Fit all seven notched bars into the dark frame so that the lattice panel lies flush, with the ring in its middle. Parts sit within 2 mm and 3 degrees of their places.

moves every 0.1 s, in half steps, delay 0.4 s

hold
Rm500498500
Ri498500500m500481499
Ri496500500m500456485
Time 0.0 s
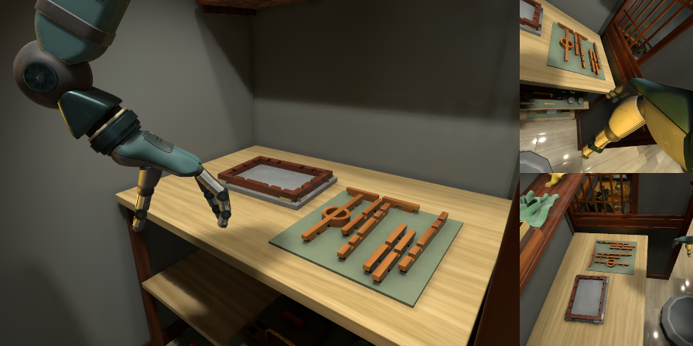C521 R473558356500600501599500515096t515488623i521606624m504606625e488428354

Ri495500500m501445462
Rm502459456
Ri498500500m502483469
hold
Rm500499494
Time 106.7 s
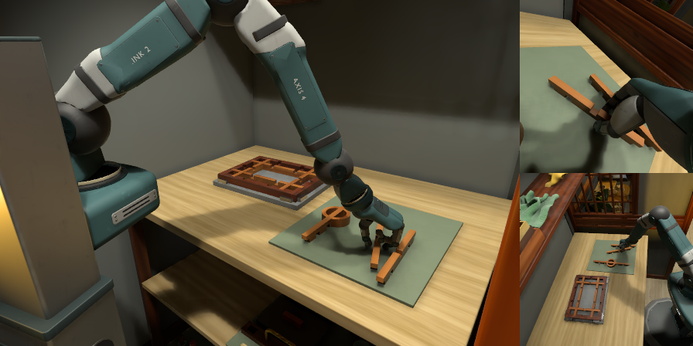C521 R566607411502596527595507470008t515530624i516562624m506544574e490481399

Rt500501500i500498499
Rt501507498i501493497m500500499
Rt501513496i502487495m500500497
Rt502517494i503484494
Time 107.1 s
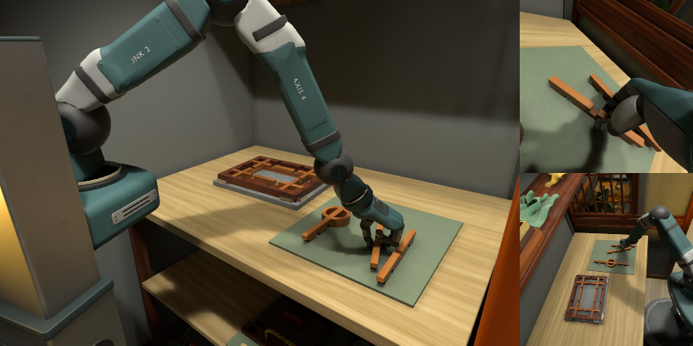C521 R566607411502596527595507470004t515532624i516560626m506544574e490481399

R500492500m500500497
R500482500i503484494m500500497
R500470500m500500497
R498460501m500500497
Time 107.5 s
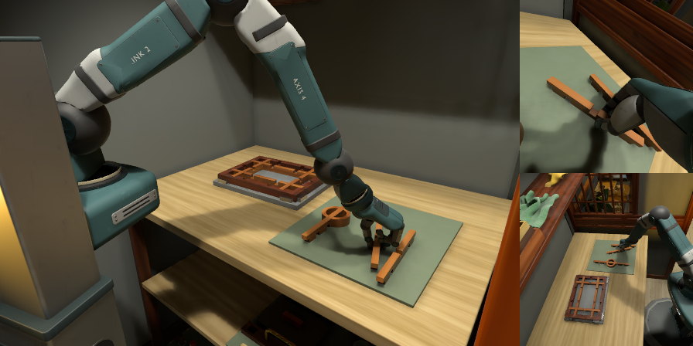C521 R566607411502596527595507470002t515533624i516558625m506544573e490481399

R498454501
R500456500i502483493m500500497
R500472500
Rm500500497
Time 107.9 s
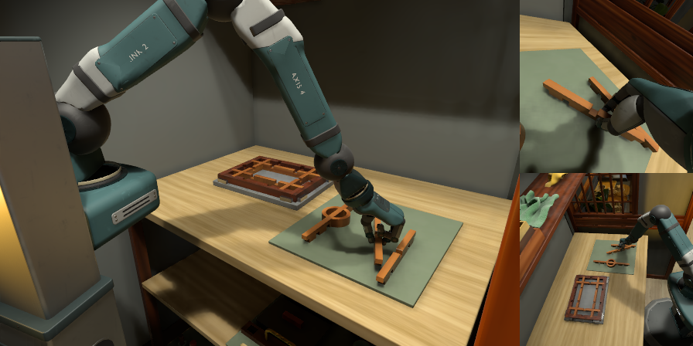C521 R566603411502596527595507470001t515535624i517558626m506544569e487477399

hold
hold
R487488520502500499500m500501498
R473476542504498501500
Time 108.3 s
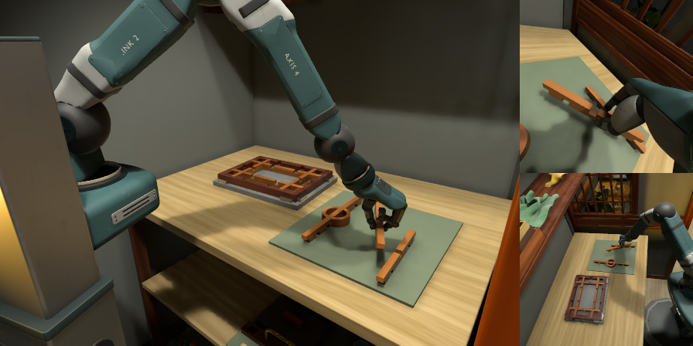C521 R566595411502596527595507470001t515534624i517558625m506544566e484473399

R459470565506496500500
R450472578509494502500
R457478571501486502500
R467484558492476500500
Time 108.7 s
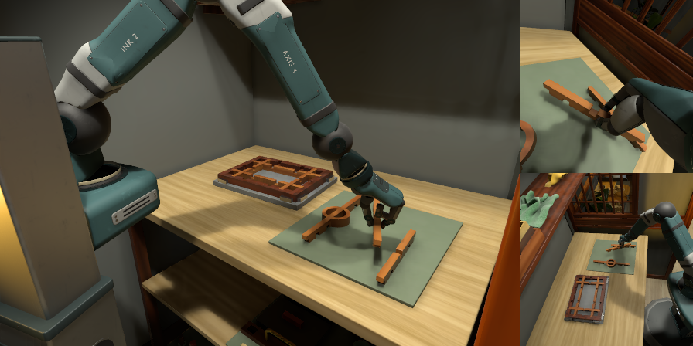C521 R564594414502596528595507470002t515534624i516558625m506545563e483472399

R473488550485468500500
R474490545483466499500
R474488545485466498500
R476488547485466498500
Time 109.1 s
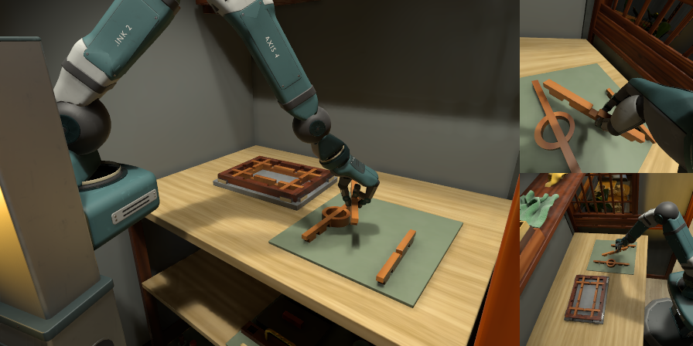C521 R555588427499595530597508478002t515534624i516558625m506545562e477466404

R476490545485466498500
R474490545485466498500
R472490546487466498500
R472490546486466496500
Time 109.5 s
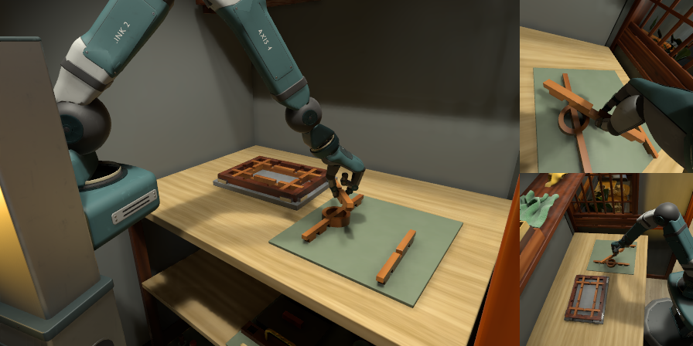C521 R549586436494598518600506502002t515534624i516558625m506545562e473464408

R473492548486466496500
R473492548487466498500
R472490546487466498500t503516495
R472490546486466496500
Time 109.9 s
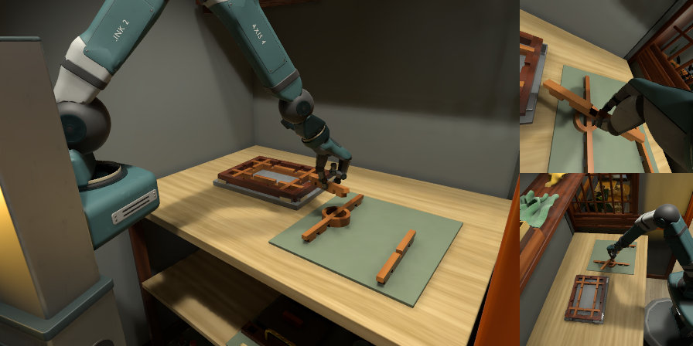C521 R544584445494600504596505526002t515534624i516558625m506545562e469462412

R470492547486466496500
R472492546486466496500
R472492546488466495500
R470492547488466495500
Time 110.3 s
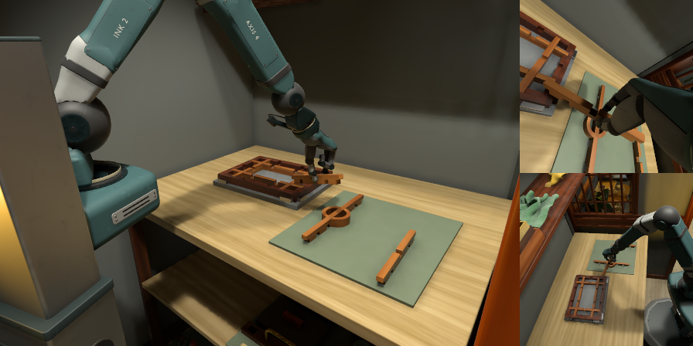C521 R539582454497600492587506549002t516534624i516558625m506545562e466461415

R470492547488466495500
R470492545488466493500
R470492545488466493500
R470494545488464493500
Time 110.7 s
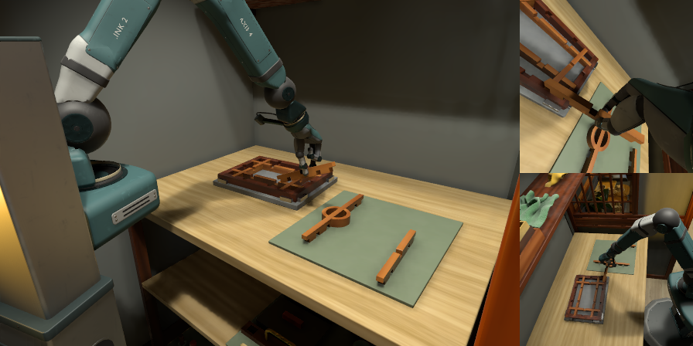C521 R532581463505598481570510571002t516534624i516558625m506545562e462459420

R470494545488466493500
R469494543488466495500
R469494543488466493500
R470494545489466493500
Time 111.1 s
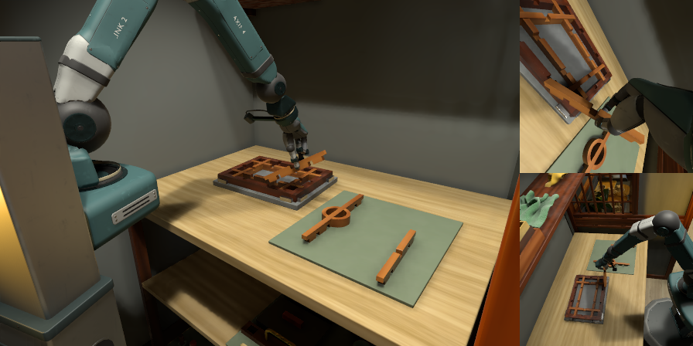C521 R527579472516596475549514586002t516534624i516558625m506545562e459459423

R469494543489466493500
R470494540489466493500
R470496540489466493500
R470496540489464493500
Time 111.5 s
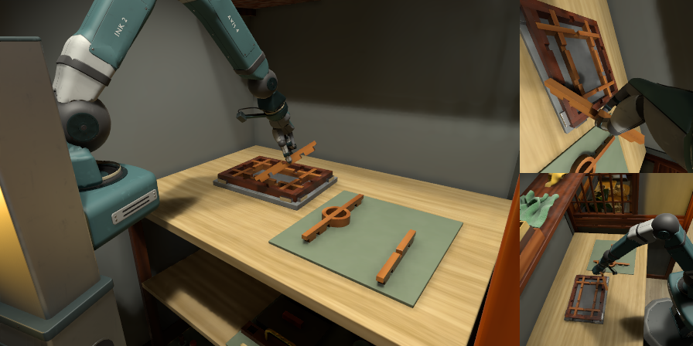C521 R522578480526592472530520593002t516534624i516558625m506545562e457459425

R470496540489464491500
R474496537491468492500
R482498522494480495500
R492500509
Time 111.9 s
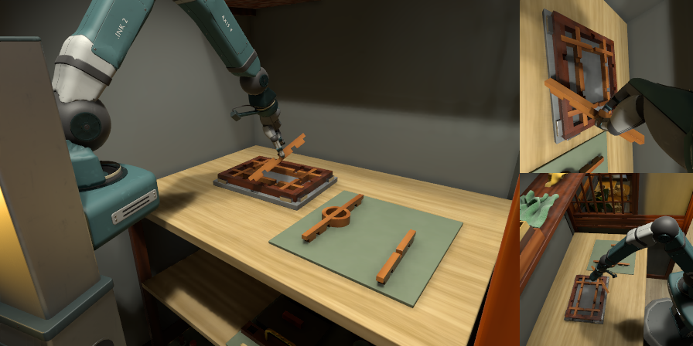C521 R516576488538588473507527596002t516534624i516558625m506545562e454459429

hold
hold
R488498514497486497500
R479498527491472492500
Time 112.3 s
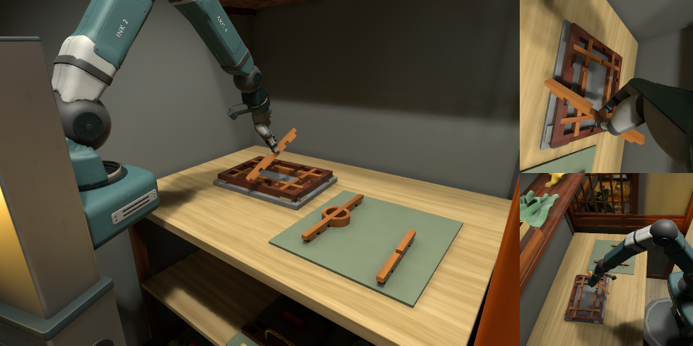C521 R512576494547585476490532594002t516534624i516558625m506545562e452460431

R475498535489466491500
R475498535491466490500
R476498532491466490500
R476500530491464490500
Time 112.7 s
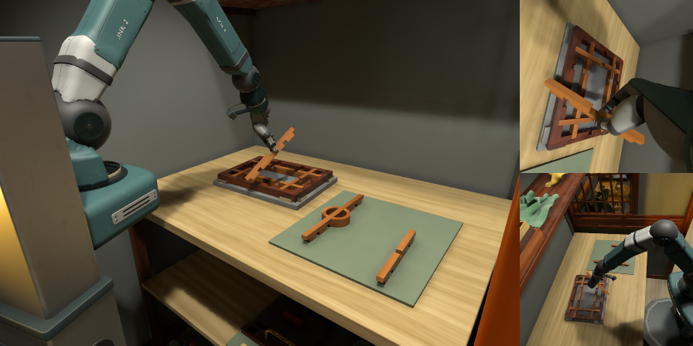C521 R510575497552583479481535592002t516534624i516558625m506545562e451460433

R476502530491464490500
R477502528491466490500
R480502525491466490500
R482504522490466488500
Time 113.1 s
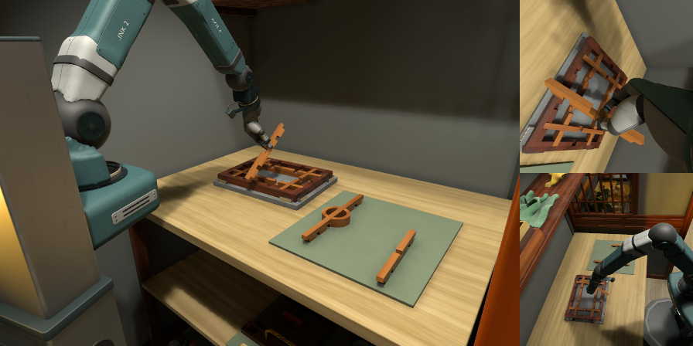C521 R506575504561578486464543583002t516534624i516558625m506545562e450460435

R485506519492466488500
R486508517492466488500
R490508509493472490500
R495510504494480493500
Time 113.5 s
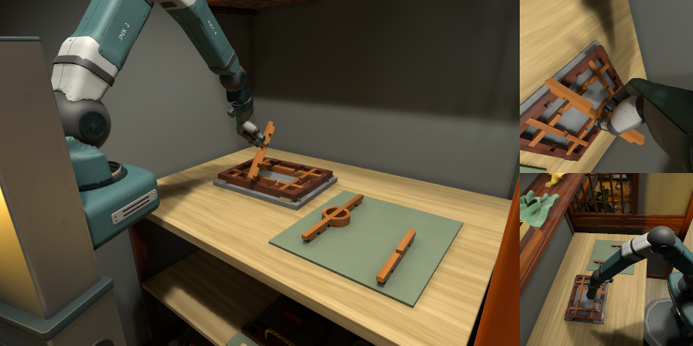C521 R501575510570571499447553566002t516534624i516558625m506545562e448462438

R498520501497490497500
R498530501
R500528500
R502522501
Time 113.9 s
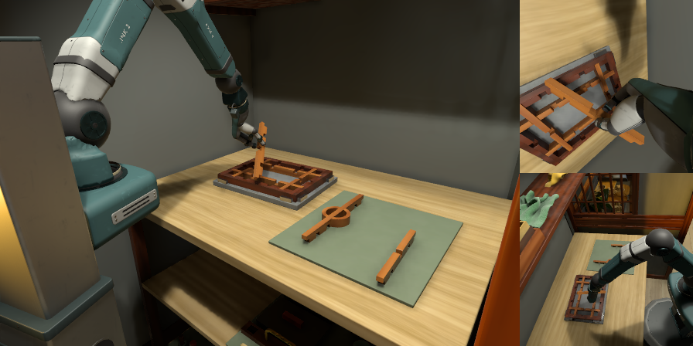C521 R500577513574566511439561551002t516534624i516558625m506545562e447463440

R510518505498500501500t503516494i502484494
R520518511
R525518513498500501500
R526516511498500501500
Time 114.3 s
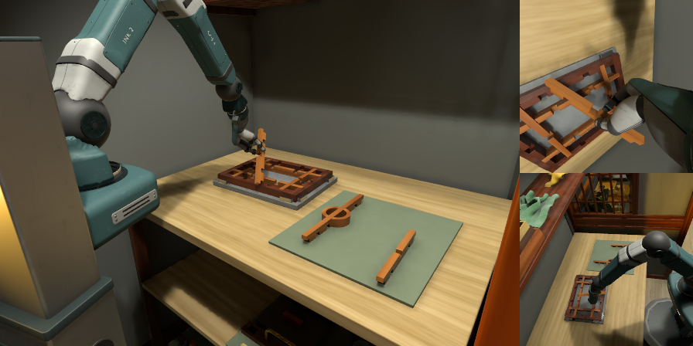C521 R500583513575566511439561550002t516534624i516558625m506545562e449465443

R525518507498500501500
R523520508498500501500
R523520508498500501500
R525522505496500501500
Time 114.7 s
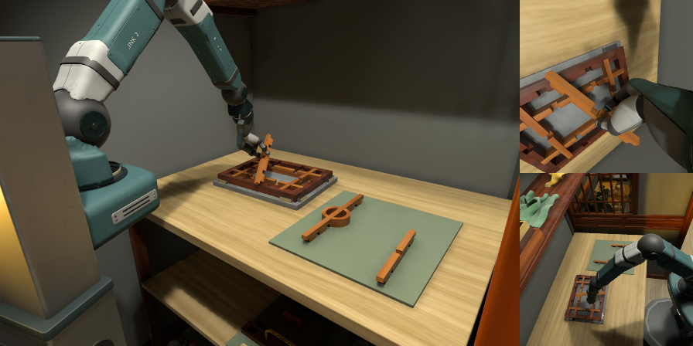C521 R504586515574566510439562549002t516535624i516558625m506545562e451469446

R523522501
R523522499498500499500
R522522498498500499500
R522524498
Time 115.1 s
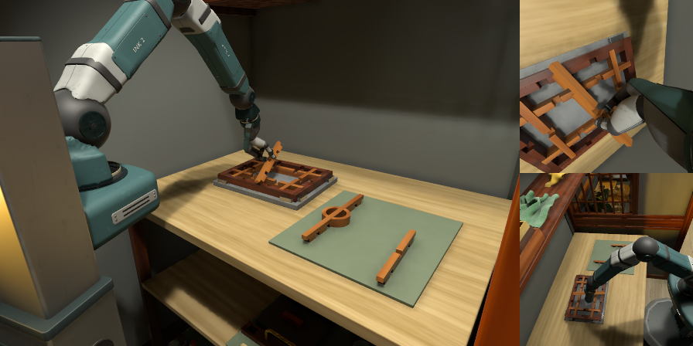C521 R510591517574567508438563547002t517535624i516558625m506545562e456474449

R520524496498500501500
R517520495498500501500
R511512495498500501500
R506506498
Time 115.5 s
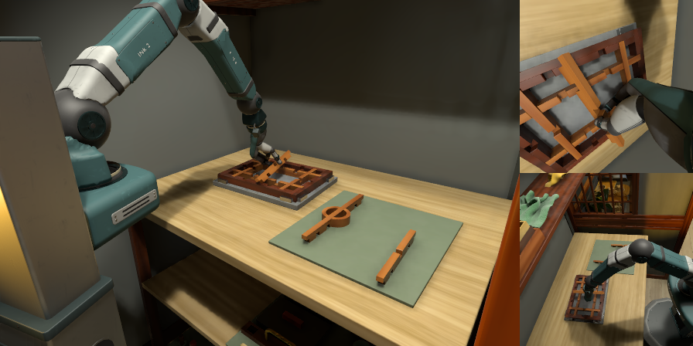C521 R514596517574567507439564546002t517535624i516558625m506545562e459479451

hold
hold
Rt501516495
hold
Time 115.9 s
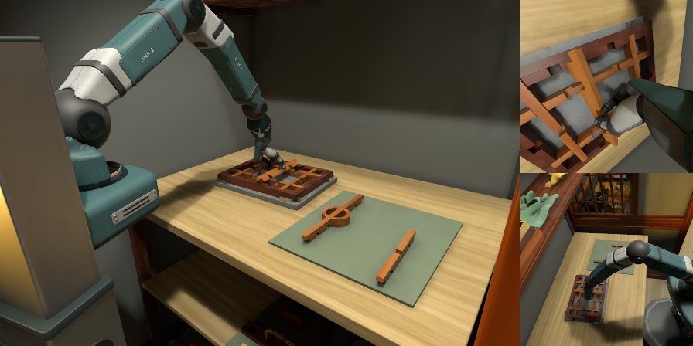C521 R517599516574567505438565545002t517535624i516558625m506545562e461481452

hold
R500490500
R502482499
R508484498498498501500
R511492497496498501500
R510504497
R506512500
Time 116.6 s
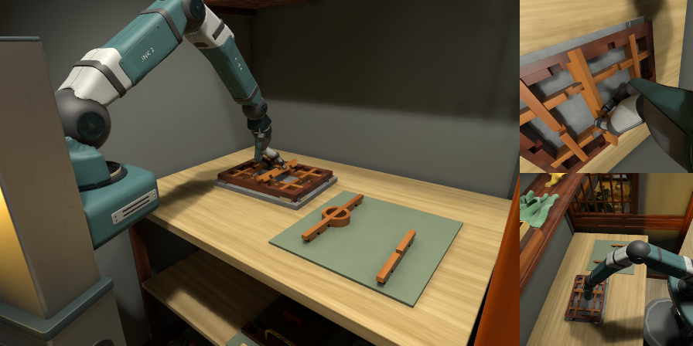C521 R517598516574567505438565545002t517534624i516558625m506545562e461481452

R505514503
R503512503t500516494
R503508503
R504504505
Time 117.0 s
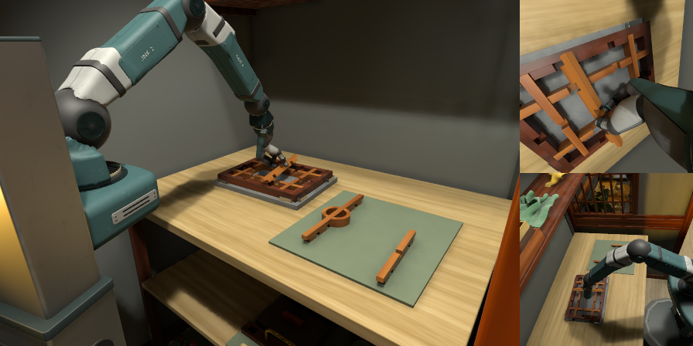C521 R519597515574567505438565544002t517534624i516558625m506545562e461481451

R504504505
hold
R503500503
R503498503
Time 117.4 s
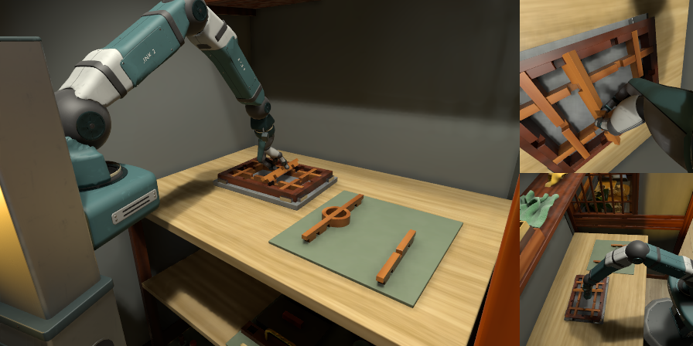C521 R519599516574567505438565544002t516534624i516558625m506545562e462483452

R503504503
R501508502
R501508502
R500506500
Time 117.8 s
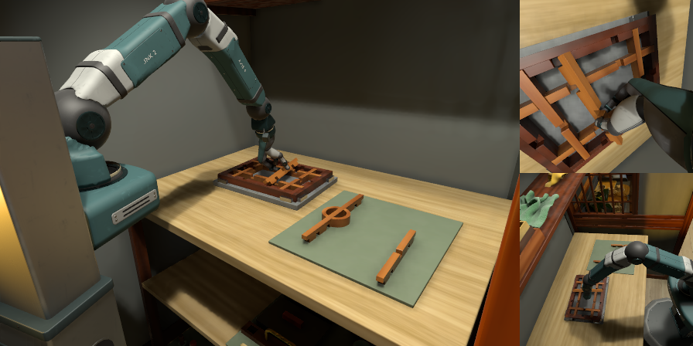C521 R520600516574567505438565544002t516534624i516558625m506545562e463484453

R500506500
hold
hold
R502500501499504502500
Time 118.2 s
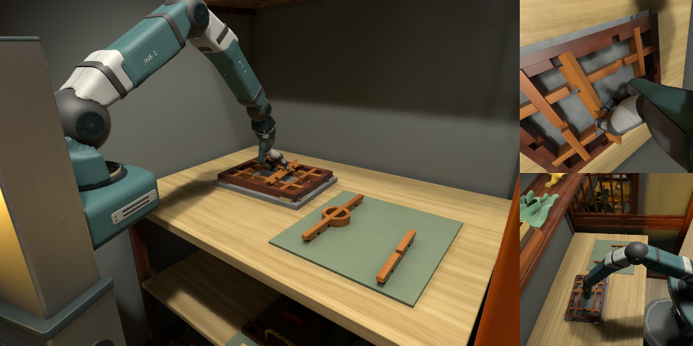C521 R520601516574567505438565544002t516534624i516557625m506545562e463484453

R502496501499508504500
R502494501501510504500
R503494503501510504500
R503498503
R503504503
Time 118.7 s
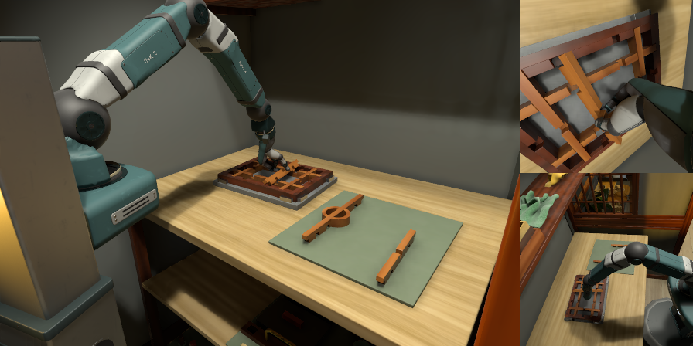C521 R520601516574568504438565544002t516534624i516557625m506545562e463484453

R501506502
R501506502
hold
hold
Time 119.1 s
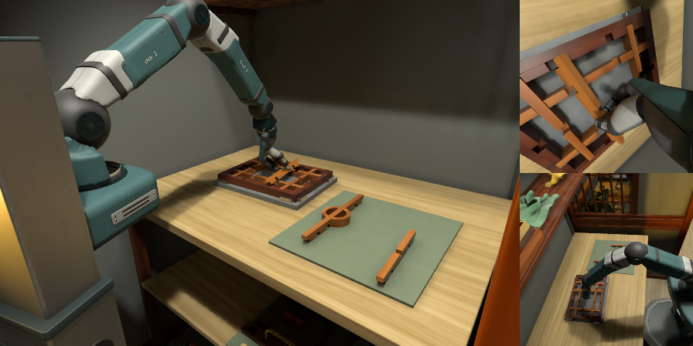C521 R520600516572570499439563548002t516534624i516557625m506545562e463485453

hold
Rt500508498i501492498
Rt501500500i500499500
Rt500498500i500502500
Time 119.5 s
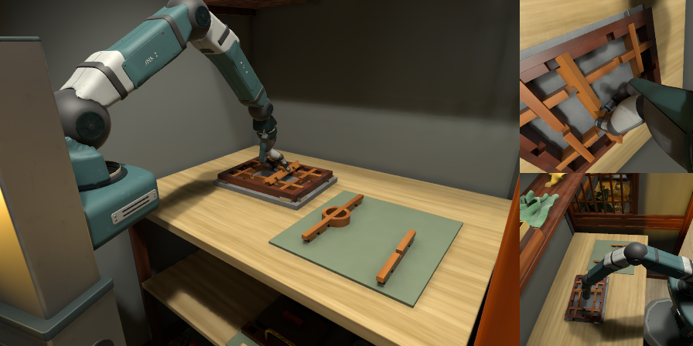C521 R520601516572570500439563548002t516534624i516557625m506545562e464485453

Rt500496500i500504500
R500502500t499494500i499508500m500500502
Rt499494500i499507500m500497504
Rt499498500m500499505
Rm500498505
R502500501t500501500m500500507
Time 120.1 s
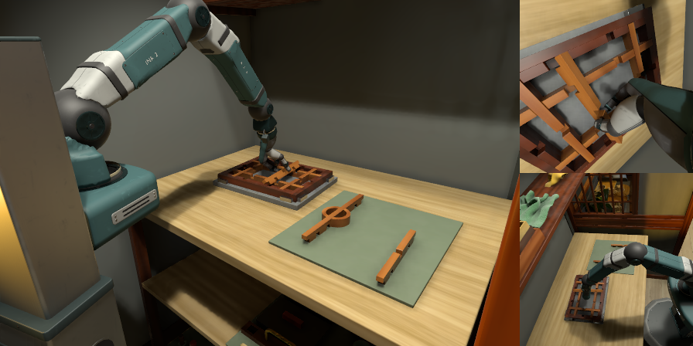C521 R520601517572570500439563548006t516531624i516560626m506545562e464485454

R506498507
R508498506m500501504
R509500502
R507500496m500501502
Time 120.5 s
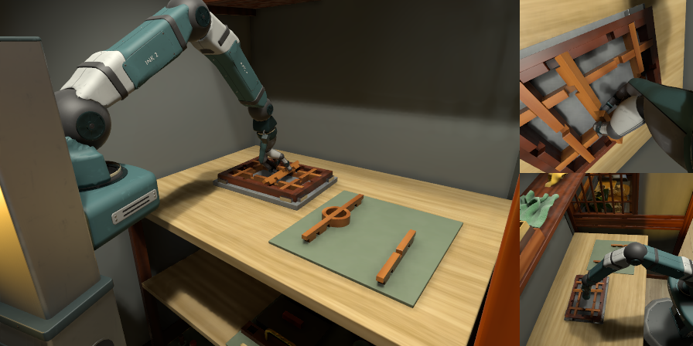C521 R520602517572570500439563548013t515527624i515567626m506543567e464485454

R507500494
R507500494500502500500
R507502496
R507502496
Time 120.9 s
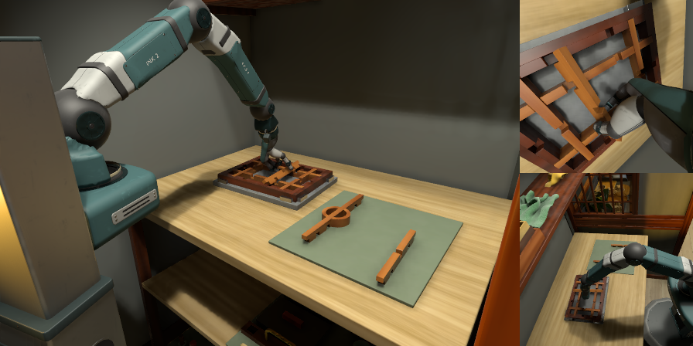C521 R522601517572569500439563548013t515527624i515567626m507543573e464486454

R507502494
R507502494
R505502496
R505502496
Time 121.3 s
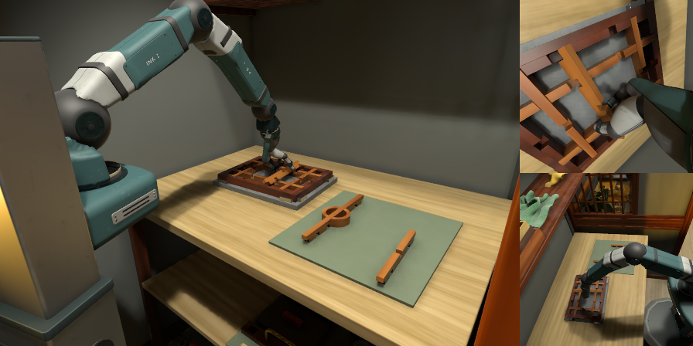C521 R523601516572569499440563549013t515527624i515567626m507544574e465486453

R505504496500500500500
hold
R498500501
hold
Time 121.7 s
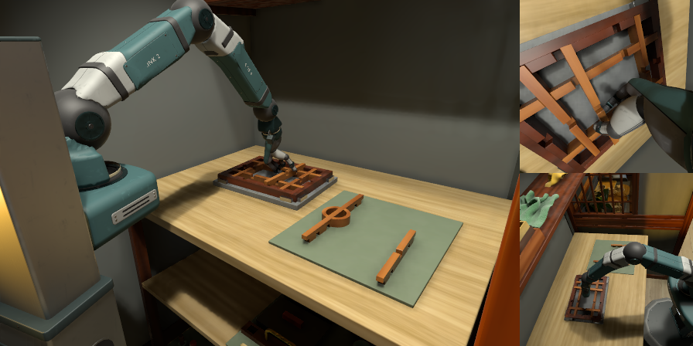C521 R525602515572569499440564548013t515527624i515567626m507544574e466487453

R498498501
hold
hold
R486494489
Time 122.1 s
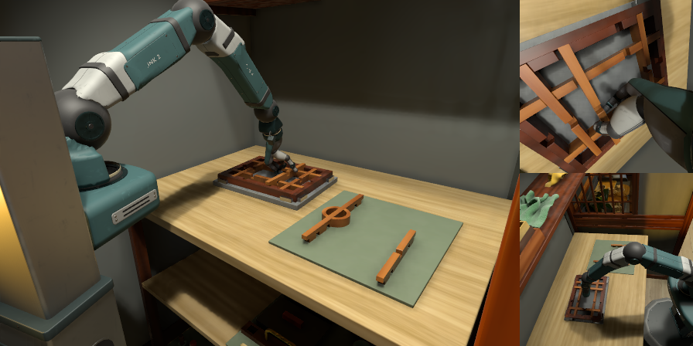C521 R525602515572569499440564548013t515527624i515567626m507544574e466487453

R472490475
R463488461
R463490455
R474494462
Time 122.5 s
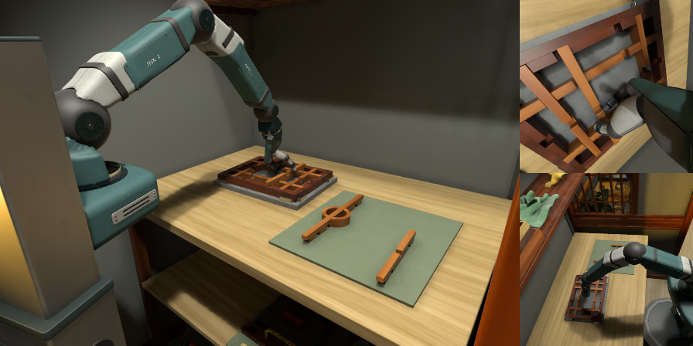C521 R524602514572569499440564548013t515527624i515567626m507544574e465486453

R486498473
R495500485
R502502493
R503502497
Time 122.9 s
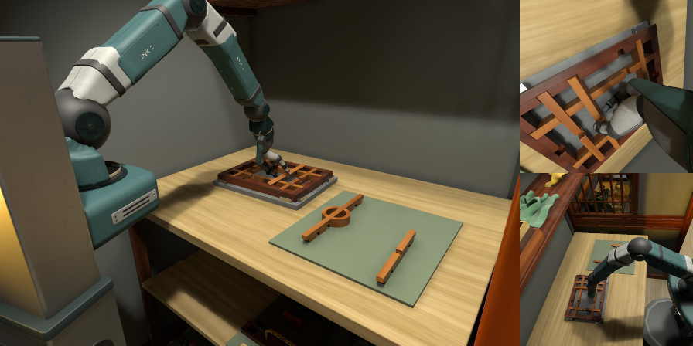C521 R517600507572569499440563549013t515527624i515567626m507544574e462479449

R503502497
hold
R504500499i500499499
R502500499
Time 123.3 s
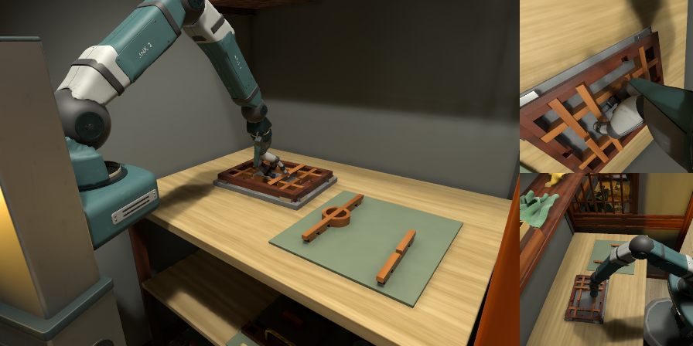C521 R516600504572569499440564549013t515527624i515567626m507544574e462477448

R498500501
R496500501i500499500
hold
R499500502
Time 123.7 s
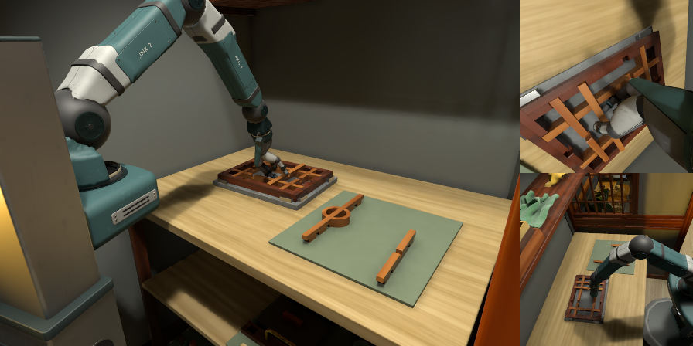C521 R517600504572569499440564548013t515527624i515567625m507544575e462477448

hold
hold
hold
R508492512t500502500i500498500
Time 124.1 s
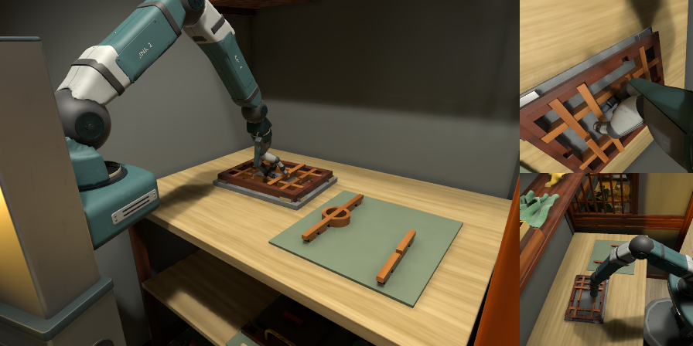C521 R516600504572569499440564548013t515527624i515566625m507544575e462477448

R516486525t501508498i501493498m500500498
R526480532t500503500i500497500m500500499
R536480529t501508498i501493498m500500498
R543486525499500498500t500499500i500501500m500500501
R541496519t499496501i499504501
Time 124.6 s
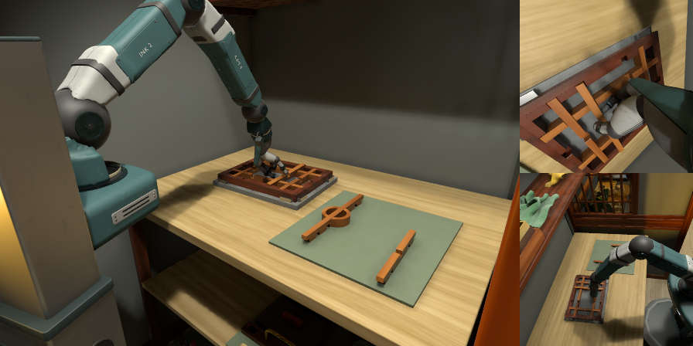C521 R517599505572569499440564548012t515528624i515566625m507544575e462478448

R528502510i499505502
R511506503
R502506499
R498506501
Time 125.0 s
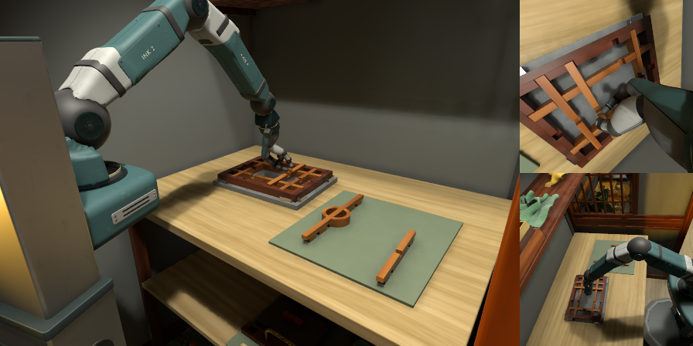C521 R524596511572569498440564548002t516535623i516559624m507544573e464481450

R498508501
R498508501
R500506500
R500506500
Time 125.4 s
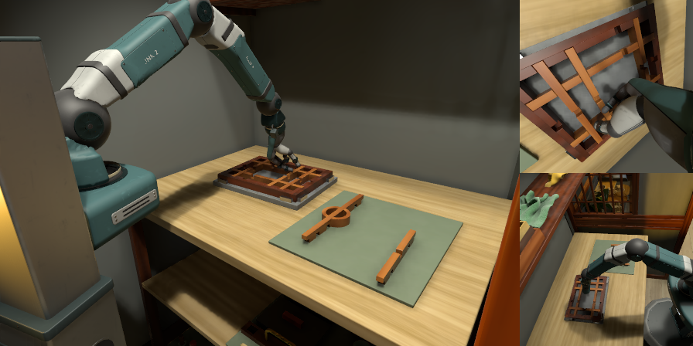C521 R527597512573569498440564548010t515529624i515565626m507544574e466483450

Ri500503500
R501502498
R501500498
R501498498i499504501
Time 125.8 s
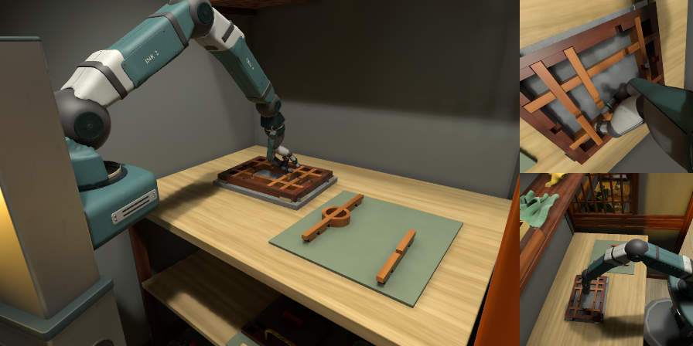C521 R527598513573569499441564548009t515529624i515563625m507544574e466484451

Ri499504501
hold
Ri500504501
R500500500
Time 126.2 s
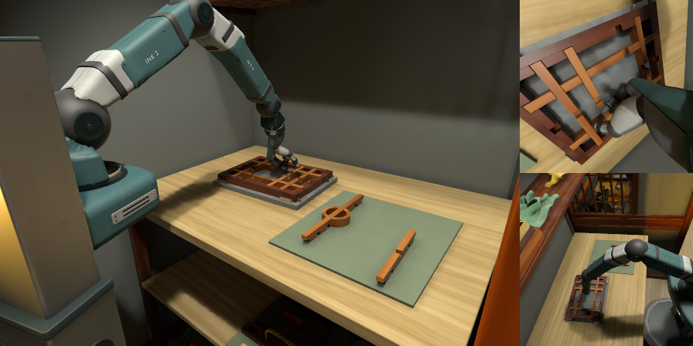C521 R527598513573569498441564548010t515529624i515563625m507544574e466484451

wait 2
R501484498501504502500
R504470493502510501500
R509470487506520505500i500499500
R511482480508530506500
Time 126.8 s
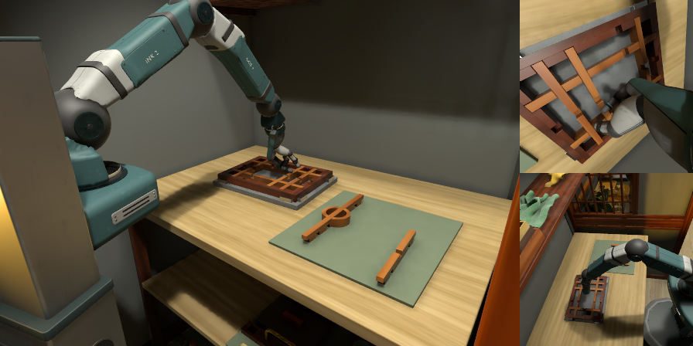C521 R527598512573569498441564548010t515529624i515565625m507544574e466484451

R516488476511536507500i500498499
R517490472511538507500
R517492468511536507500i500499500
R519494465511536507500
